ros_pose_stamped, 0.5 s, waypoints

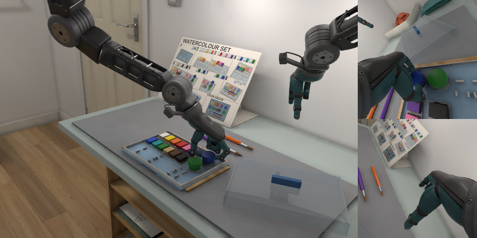R 286 -309 179, -1 0 -100, 99 14 -1, 72, tips 15 -12 123, 15 105 124, 6 43 75, -10 40 68. L 169 -96 27, 0 0 -100, -2 100 0, 21, tips 17 -22 105, 17 -71 106, 6 -45 63, -10 -43 56. Base. Camera -618 -257 507, 87 28 -41, 32 -95 3
right_pose: {position: {x: 0.2865, y: -0.3087, z: 0.1793}, orientation: {x: -0.657, y: -0.754, z: 0.003, w: 0.001}}
right_gripper: {position: 0.0715}
right_thumb: {thumb_x: 0.0151, thumb_y: -0.0122, thumb_z: 0.1230}
right_index: {index_x: 0.0154, index_y: 0.1054, index_z: 0.1238}
right_middle: {middle_x: 0.0063, middle_y: 0.0432, middle_z: 0.0749}
right_ring: {ring_x: -0.0099, ring_y: 0.0398, ring_z: 0.0680}
left_pose: {position: {x: 0.1687, y: -0.0965, z: 0.0273}, orientation: {x: -0.010, y: 1.000, z: 0.000, w: 0.001}}
left_gripper: {position: 0.0206}
left_thumb: {thumb_x: 0.0173, thumb_y: -0.0221, thumb_z: 0.1051}
left_index: {index_x: 0.0169, index_y: -0.0708, index_z: 0.1063}
left_middle: {middle_x: 0.0061, middle_y: -0.0447, middle_z: 0.0628}
left_ring: {ring_x: -0.0098, ring_y: -0.0432, ring_z: 0.0556}
base: {forward: 0.0000, left: 0.0000, turn_left: 0.000}

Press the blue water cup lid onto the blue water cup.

right_pose: {position: {x: 0.2871, y: -0.2980, z: 0.1793}, orientation: {x: -0.657, y: -0.754, z: 0.003, w: 0.001}}
right_gripper: {position: 0.0433}
right_thumb: {thumb_x: 0.0152, thumb_y: 0.0066, thumb_z: 0.1203}
right_index: {index_x: 0.0154, index_y: 0.0827, index_z: 0.1142}
right_middle: {middle_x: 0.0064, middle_y: 0.0431, middle_z: 0.0746}
right_ring: {ring_x: -0.0099, ring_y: 0.0404, ring_z: 0.0656}
left_pose: {position: {x: 0.1681, y: -0.0946, z: 0.0273}, orientation: {x: -0.011, y: 1.000, z: 0.004, w: 0.001}}
left_gripper: {position: 0.0256}
left_thumb: {thumb_x: 0.0151, thumb_y: -0.0181, thumb_z: 0.1061}
left_index: {index_x: 0.0158, index_y: -0.0750, index_z: 0.1066}
left_middle: {middle_x: 0.0061, middle_y: -0.0447, middle_z: 0.0627}
left_ring: {ring_x: -0.0098, ring_y: -0.0433, ring_z: 0.0556}
base: {forward: 0.0000, left: 0.0001, turn_left: 0.000}
